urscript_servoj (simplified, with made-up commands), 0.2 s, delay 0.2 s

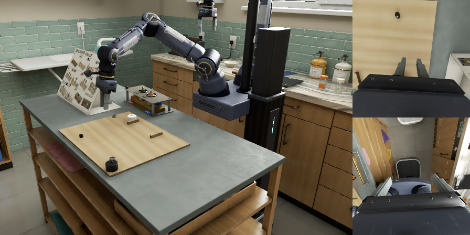R joints -42 10 -3 90 -15 92 39, 348 -80 366, 0 0 -100, 0 -100 0, 110. L joints 27 48 -83 82 58 63 -23, 199 707 103, 1 16 -99, 100 -7 0, 29. Torso joints 561. Base. Camera -947 1272 563, 70 -60 -38, -65 -76 1
right: servoj([-0.7248, 0.1784, -0.0607, 1.5757, -0.2622, 1.6080, 0.6834])
right: rq_move(0)
left: servoj([0.4756, 0.8438, -1.4568, 1.4266, 1.0130, 1.0960, -0.4059])
left: rq_move(189)
set_torso([0.561])
set_base([0.000, 0.000, 0.0000])

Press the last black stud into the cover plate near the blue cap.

right: servoj([-0.7246, 0.1784, -0.0609, 1.5749, -0.2629, 1.6090, 0.6828])
left: servoj([0.8947, 0.9546, -1.3180, 0.9423, 1.0797, 1.2259, -0.3288])
set_base([0.000, 0.000, 0.0001])
